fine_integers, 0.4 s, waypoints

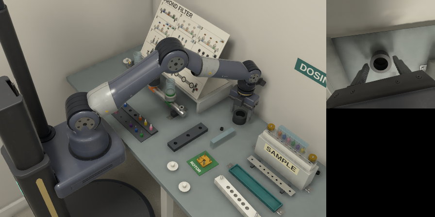R 645 -229 840, 0 0 -100, 18 -98 0, 71. Base. Camera -233 -850 1892, 43 57 -70, 79 -61 -1
64503,-22937,84023,31246,2787,-60,7073,0,0,0

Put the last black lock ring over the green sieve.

64494,-22926,83105,31244,2785,-47,7073,-19,2,-1
